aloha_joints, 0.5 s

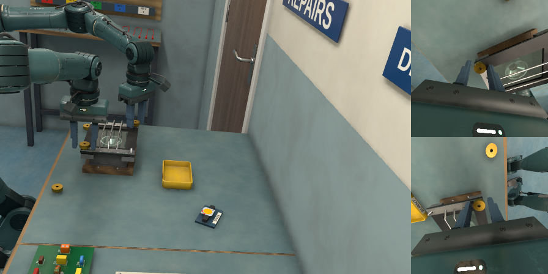R joints 113 41 -116 117 -78 74 165, 393 -154 89, -1 0 -100, -100 9 1, 36. L joints 97 5 -101 65 101 -84 -165, 530 -11 89, 0 -1 -100, -69 -73 1, 36. Torso joints 314. Base. Camera 456 -1119 623, 23 86 -45, 97 -19 13
[1.696, 0.085, -1.757, 1.129, 1.768, -1.461, -2.877, 0.33, 1.975, 0.719, -2.019, 2.040, -1.362, 1.290, 2.886, 0.33, 0.314, 0.000, 0.000, 0.000]

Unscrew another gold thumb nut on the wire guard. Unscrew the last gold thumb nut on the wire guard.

[1.695, 0.086, -1.754, 1.130, 1.769, -1.459, -2.877, 0.15, 1.974, 0.719, -2.019, 2.041, -1.362, 1.290, 2.886, 0.15, 0.314, 0.000, 0.000, 0.000]
